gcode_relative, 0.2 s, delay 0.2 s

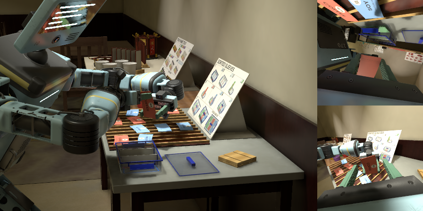R 458 153 218, 39 91 -13, 92 -38 10, 72. L 485 226 130, -34 -90 -26, 94 -35 -1, 56. Base. Camera 807 -1562 625, -15 96 -25, 99 16 0

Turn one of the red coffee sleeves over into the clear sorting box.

T1 G91 G1 X0.4 Y1.1 Z-0.8
T2 G91 G1 X-0.1 Y-0.5 Z0.1 A0.0 B0.0 C0.0 S54.5
